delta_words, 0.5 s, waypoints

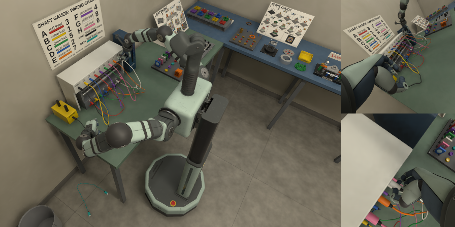R -270 1030 1254, -63 69 -35, 39 67 63, 3, tips 14 27 90, 16 48 92, 6 38 53, -8 36 47. L -293 1004 663, 15 91 39, 28 34 -90, 14, tips 14 -21 90, 14 -58 91, 6 -37 62, -8 -34 55. Base. Camera 2106, 7 79 62, 100 -8 0

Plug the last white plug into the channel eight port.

R left 3 away 1 tipaway 0 open 5t500496500i499505500m500500500r500499501 L left 1 close 1t500500500i500499500m500501500r500500500
